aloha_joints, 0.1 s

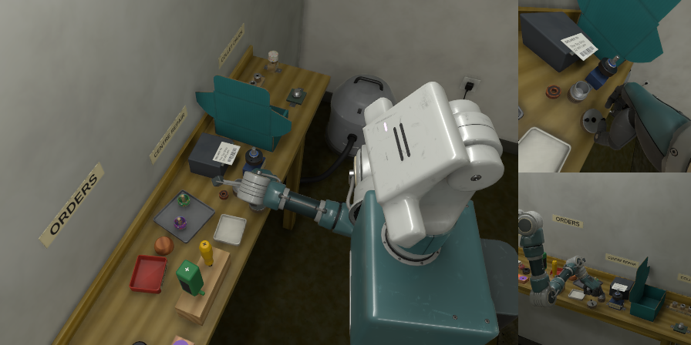R joints -13 13 16 107 -22 -91 81, 322 -426 63, 0 -1 -100, -9 -100 1, 15, tips 17 26 107, 17 68 109, 7 43 75, -10 40 66, -22 39 60. Torso joints 915. Base. Camera 221 311 1185, 8 -59 -81, -99 -12 0
[-0.233, 0.220, 0.285, 1.861, -0.383, -1.588, 1.409, 0.16, 0.017, 0.026, 0.107, 0.017, 0.068, 0.109, 0.007, 0.043, 0.075, -0.010, 0.040, 0.066, -0.022, 0.039, 0.060, 0.915, 0.000, 0.000, 0.000]

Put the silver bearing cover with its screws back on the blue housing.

[-0.233, 0.220, 0.285, 1.860, -0.383, -1.588, 1.409, 0.55, 0.017, 0.001, 0.124, 0.018, 0.096, 0.126, 0.004, 0.069, 0.115, -0.012, 0.054, 0.104, -0.021, 0.042, 0.085, 0.915, 0.000, 0.000, 0.000]
